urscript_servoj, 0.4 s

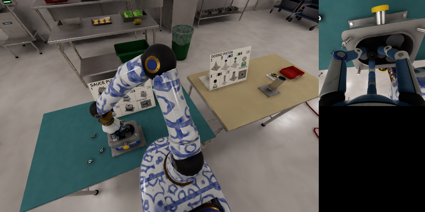R joints 0 36 52 119 -42 45 -153, 350 266 152, 0 0 -100, -62 -79 0, 32, tips 0 -24 146, 21 12 146, -21 12 146. Torso joints 595. Base. Head -20 54. Camera 8 126 809, 55 -20 -81, -34 -94 0
servoj([-0.0028, 0.6263, 0.9110, 2.0853, -0.7256, 0.7807, -2.6738])
rq_move(197)
set_thumb([0.000, -0.024, 0.146])
set_index([0.021, 0.012, 0.146])
set_middle([-0.021, 0.012, 0.146])
set_torso([0.595])
set_base([0.000, 0.000, 0.0000])
set_head([-0.3513, 0.9509])

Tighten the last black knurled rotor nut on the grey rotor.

rq_move(213)
set_thumb([0.000, -0.020, 0.146])
set_index([0.017, 0.010, 0.146])
set_middle([-0.018, 0.010, 0.146])
set_base([0.000, 0.000, -0.0001])
